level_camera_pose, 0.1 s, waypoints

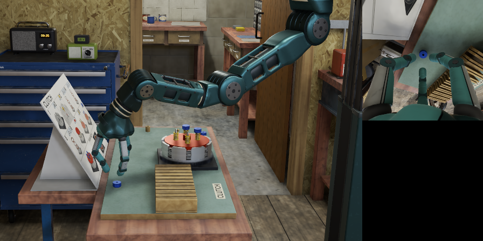R -167 524 1362, 0 100 0, 100 0 3, 34, tips 0 -25 153, 22 13 153, -22 12 153. Base. Camera 597, 0 27 96, 100 -2 0
R458631591500600500600500503034t500500500i500500500m500500500 B500500500

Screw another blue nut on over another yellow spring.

R458638591500600500600500502034m501499500
